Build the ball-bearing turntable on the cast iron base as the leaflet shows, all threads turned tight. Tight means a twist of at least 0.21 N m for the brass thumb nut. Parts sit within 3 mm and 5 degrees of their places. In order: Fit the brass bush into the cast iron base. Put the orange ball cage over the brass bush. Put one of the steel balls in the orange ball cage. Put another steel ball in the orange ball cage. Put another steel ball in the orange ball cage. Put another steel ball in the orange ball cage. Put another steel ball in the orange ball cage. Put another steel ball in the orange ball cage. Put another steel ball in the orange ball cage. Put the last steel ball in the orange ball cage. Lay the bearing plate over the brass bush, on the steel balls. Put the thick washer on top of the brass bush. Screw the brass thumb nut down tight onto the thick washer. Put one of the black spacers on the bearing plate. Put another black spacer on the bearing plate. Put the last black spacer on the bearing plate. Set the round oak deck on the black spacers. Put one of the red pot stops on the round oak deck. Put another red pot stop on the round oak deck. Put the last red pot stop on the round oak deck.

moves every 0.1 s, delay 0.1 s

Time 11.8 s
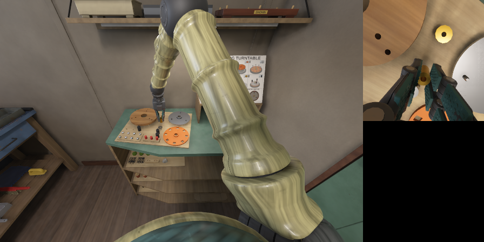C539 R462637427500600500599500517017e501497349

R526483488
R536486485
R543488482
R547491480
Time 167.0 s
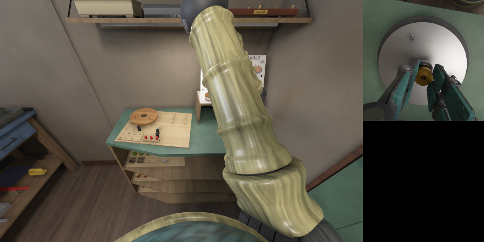C539 R593632394500600500402500521025e513496352

R500500499499547500500
R500500499499529499500
hold
hold
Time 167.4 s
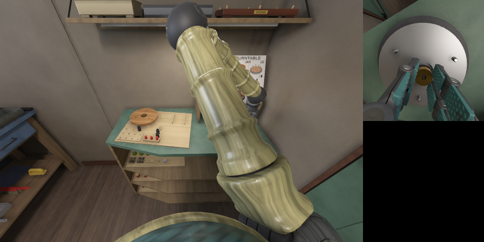C539 R593632394500600500428500569025e503506356

hold
R500500499500500500513
hold
hold
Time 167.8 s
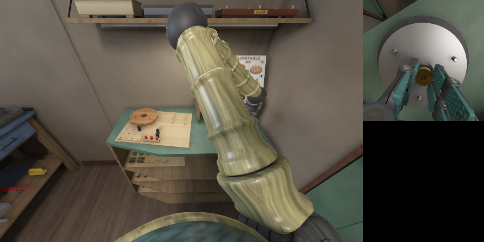C539 R593632394499600501428499569031e503506356

hold
R499499500499489500500
R500499500500468500500
R500499500500454500500e521478491
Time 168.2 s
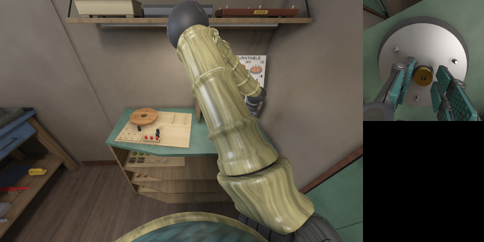C539 R593632394500600500419500559038e504505356

R500499499500450500500
R499500500500450500500
R500499500501450500500
R500499499501449500500
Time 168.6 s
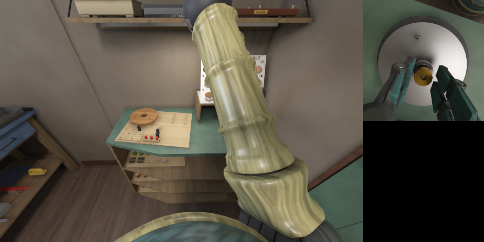C539 R593632394500600500401500488038e515495352

R500499499500449500500
R499499500500450500500
R499499500500450500500
R500500500500450500500
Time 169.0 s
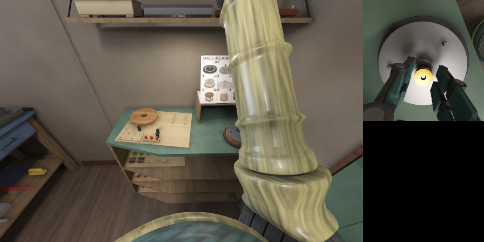C539 R594632394500600500437500422038e531484346

R500500500500450500500
R499499500500450500500
R499499499500450500500
R500499499500450500500
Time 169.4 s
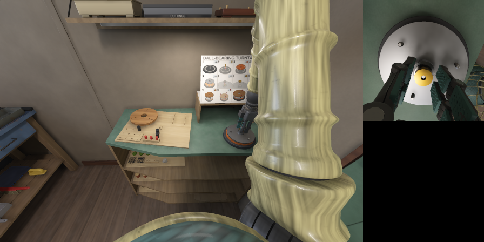C539 R594632394500600500509500400038e548478340

R500499500500450501500
R500500500501450501500
R499500500501450500500
R499499499500450500500
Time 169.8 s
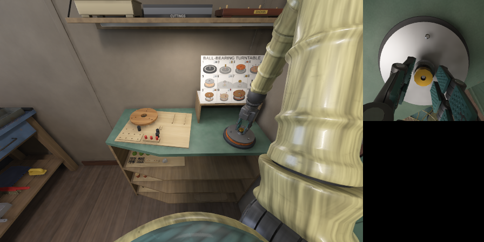C539 R594632394500600500576500435038e565475334

R499499500500450500500
R500499500500450500500
R500500499501450500500
R499500499501450500500
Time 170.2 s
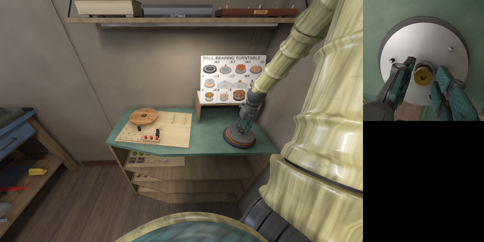C539 R594632394500600500600500506038e581475328

R499499499500450500500
R500499500500462500500
R500500500500482500500
hold
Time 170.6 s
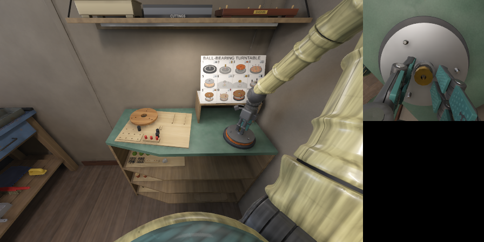C539 R594632394500600500577500564038e596478323

hold
hold
hold
hold
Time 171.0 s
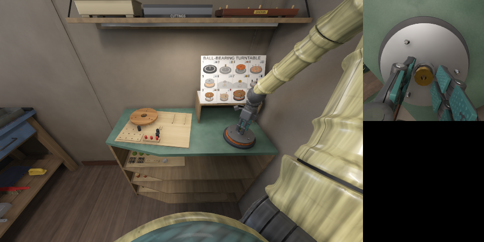C539 R594632394500600500577500564038e597478323

R500499501500500500462
hold
hold
hold
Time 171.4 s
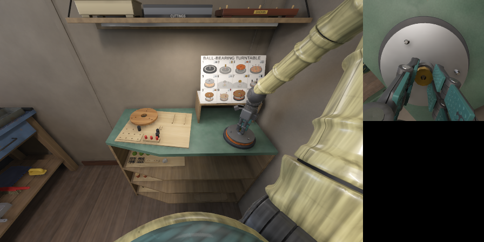C539 R594632394500600499576501564025e597478323

R500499501501504500500
R500500500500522499500
R500500501500541499500
R500500501500549499500
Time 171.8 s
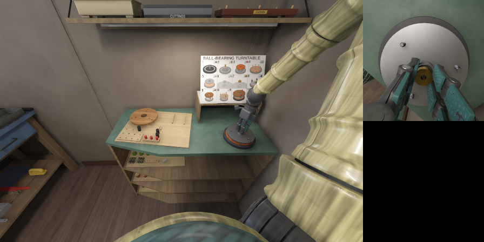C539 R594632394499600500589501546025e594477324

R500500501500551499500
R500500500499551499500
R500500500499551499500
R500500500499551499500
